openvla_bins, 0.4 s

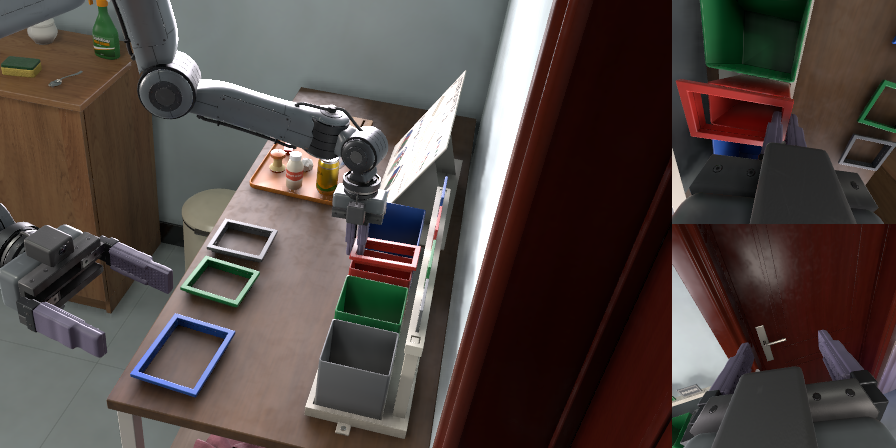R -206 83 719, 89 35 -28, -43 51 -74, 94. L 38 45 1394, -6 86 51, -97 -16 16, 10. Base. Camera 1797, 9 -80 -59

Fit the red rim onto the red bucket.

128 128 128 128 128 128 255 128 130 129 128 128 128 1 128 128 128
